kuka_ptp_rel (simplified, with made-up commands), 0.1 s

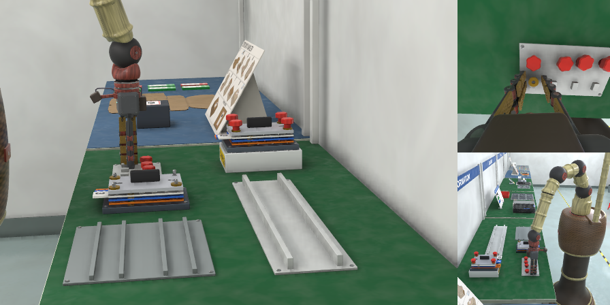R joints -43 37 49 71 1 24 37, 444 384 826, -1 0 -100, 8 -100 0, 36. Torso joints 385. Base. Camera 469 -1563 1277, 12 97 -22, 99 -12 -2

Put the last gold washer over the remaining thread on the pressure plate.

GRIP(14.3)
